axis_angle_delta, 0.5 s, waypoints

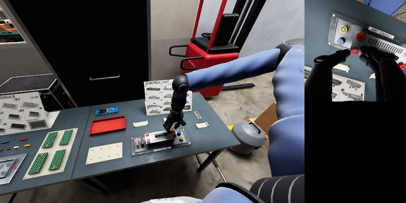R 542 -250 110, 0 0 -100, -26 97 0, 26, tips 0 -25 176, 15 23 178, -15 24 178. Base. Head -12 43. Camera 138 -24 782, 71 -14 -68, -20 -98 0

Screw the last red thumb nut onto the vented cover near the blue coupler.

position: 0.1 0.1 -0.1; rotation: 0.00 0.00 1.00 56.1; gripper: 2.7; thumb: 0.0 -0.1 -0.1; index: 0.0 0.0 0.0; middle: 0.0 0.0 0.0
base: 0.0 0.0 0.0
head: -0.1 0.0
